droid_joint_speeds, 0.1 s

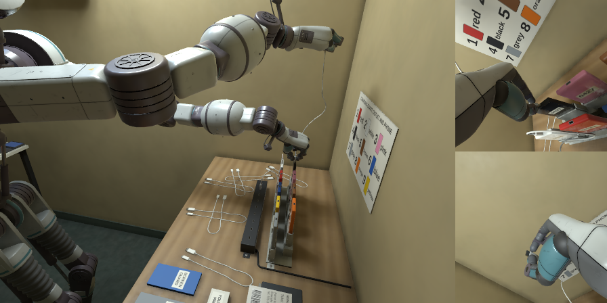R joints 105 12 -77 64 25 -51 141, 1033 108 664, 68 68 -27, 71 -70 0, 2, tips 24 41 133, 27 71 136, 9 56 79. L joints 76 15 -55 58 11 -63 21, 1001 156 220, 22 44 -87, -97 19 -15, 0, tips 22 -46 153, 25 -68 155, 8 -56 78. Torso joints 542. Base. Camera 611 -797 718, 9 89 -44, 100 -10 2

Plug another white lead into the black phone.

[0.00, 0.00, 0.00, 0.00, 0.00, 0.00, 0.00, 1.00, 0.000, 0.000, 0.000, 0.000, 0.000, 0.000, 0.000, 0.000, 0.000, -0.01, 0.01, 0.00, -0.02, 0.00, 0.03, -0.01, 1.00, 0.000, 0.000, 0.000, 0.000, 0.000, 0.000, 0.000, 0.000, 0.000, 0.000, 0.000, 0.000, 0.00]
